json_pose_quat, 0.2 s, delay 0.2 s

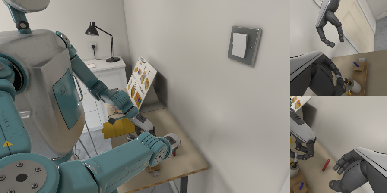R 493 -188 858, -2 31 -95, 82 55 16, 25, tips 15 27 124, 24 68 125, 6 67 125. L 430 -77 819, 9 -6 -99, -82 56 -11, 0, tips 18 -37 107, 19 -53 109, 7 -44 67. Base. Camera 401 -644 1353, 6 88 -47, 99 -11 -8
{"right": {"position": [0.493, -0.188, 0.858], "rotation": [0.081, -0.454, -0.878, -0.132], "gripper": 0.025, "thumb": [0.015, 0.027, 0.124], "index": [0.024, 0.068, 0.125], "middle": [0.006, 0.067, 0.125]}, "left": {"position": [0.430, -0.077, 0.819], "rotation": [0.026, -0.468, 0.882, -0.049], "gripper": 0.000, "thumb": [0.018, -0.037, 0.107], "index": [0.019, -0.053, 0.109], "middle": [0.007, -0.044, 0.067]}, "base": [0.000, 0.000, 0.000]}

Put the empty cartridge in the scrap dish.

{"right": {"position": [0.458, -0.200, 0.851], "rotation": [0.127, -0.595, -0.775, -0.173], "gripper": 0.026}, "left": {"position": [0.429, -0.072, 0.843], "rotation": [0.016, -0.472, 0.881, -0.032], "thumb": [0.020, -0.055, 0.094], "index": [0.023, -0.035, 0.093], "middle": [0.007, -0.044, 0.064]}}
